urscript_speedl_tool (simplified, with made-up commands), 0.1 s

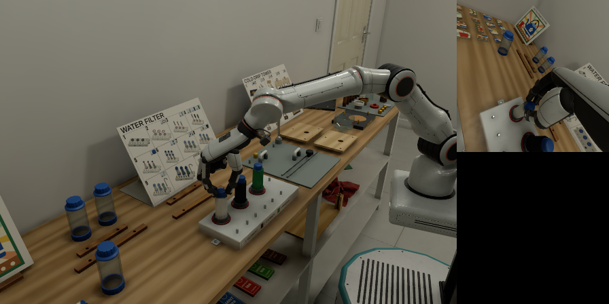R -26 590 941, 0 100 0, -100 0 -1, 21, tips 20 43 176, 34 85 178, 9 86 177, -14 61 79, -31 60 72. Base. Camera 1517, 0 44 90, 100 0 0

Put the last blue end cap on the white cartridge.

speedl(in_tool([0.000, 0.000, 0.000, 0.00, 0.00, 0.00]), a=5)
rq_move(209)
set_thumb([-0.001, -0.015, 0.000])
set_index([0.003, 0.016, -0.001])
set_middle([0.000, 0.014, 0.000])
set_ring([0.000, 0.000, 0.000])
set_little([0.000, 0.000, 0.000])
set_base([0.000, 0.000, 0.00])
